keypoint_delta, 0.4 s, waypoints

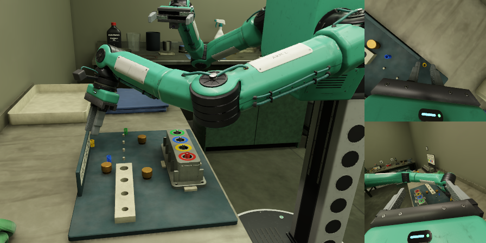R -40 62 1042, -16 13 -98, -99 -1 16, 110. L -248 359 833, -28 93 -23, -64 0 77, 28. Camera 424, 1 36 93, 100 -3 0

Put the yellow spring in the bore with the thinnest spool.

R500500500500500500500500500 L499528500
